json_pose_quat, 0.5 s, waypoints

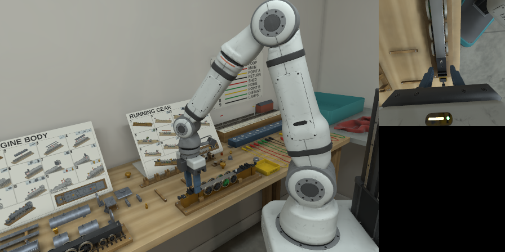R 392 -127 933, 0 0 -100, -63 78 0, 41. Base. Camera 289 590 1403, 13 -94 -33, -99 -11 -9
{"arm": {"position": [0.392, -0.127, 0.933], "rotation": [0.002, 0.335, -0.942, 0.001], "gripper": 0.041}, "base": [0.000, 0.000, 0.000]}

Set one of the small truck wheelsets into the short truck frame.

{"arm": {"position": [0.401, -0.320, 0.941], "rotation": [0.001, 0.327, -0.945, 0.000], "gripper": 0.048}}
